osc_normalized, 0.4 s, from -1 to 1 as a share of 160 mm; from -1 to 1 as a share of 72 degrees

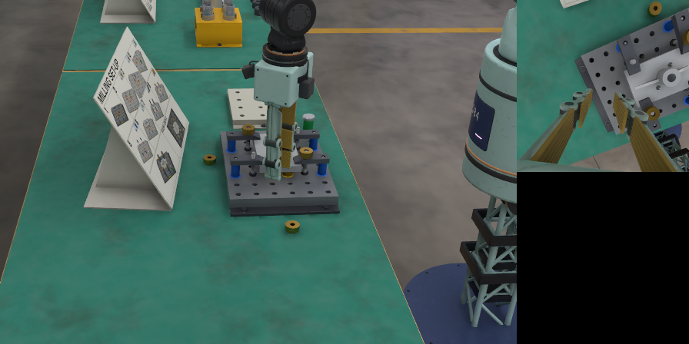R 680 246 103, 0 -1 -100, -51 -86 1, 47. Camera 902 1644 904, -11 -86 -50, -99 11 3

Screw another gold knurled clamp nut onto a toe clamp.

[-0.053, 0.248, -0.121, 0.004, 0.002, 0.353, 0.47]
